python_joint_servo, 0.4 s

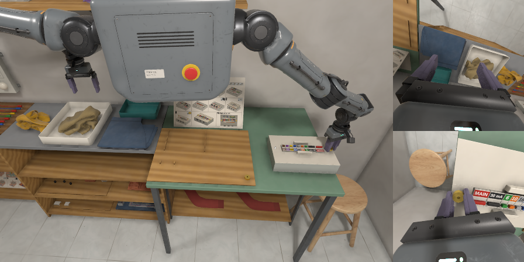R joints -11 51 22 36 -61 -26 3, 175 -728 81, 1 1 -100, -25 97 0, 26. L joints -12 102 -5 128 -69 -1 129, 310 436 378, 0 0 -100, 0 100 0, 94. Torso joints 741. Base. Camera -668 -64 926, 77 0 -64, -2 -100 -3
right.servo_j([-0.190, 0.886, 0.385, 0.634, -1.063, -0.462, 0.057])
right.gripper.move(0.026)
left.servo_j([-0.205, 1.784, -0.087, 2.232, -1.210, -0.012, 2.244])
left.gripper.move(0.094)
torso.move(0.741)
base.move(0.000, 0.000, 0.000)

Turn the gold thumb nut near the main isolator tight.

right.servo_j([-0.173, 0.796, 0.637, 0.640, -1.055, -0.670, 0.702])
right.gripper.move(0.000)
left.servo_j([-0.206, 1.784, -0.086, 2.233, -1.210, -0.012, 2.244])
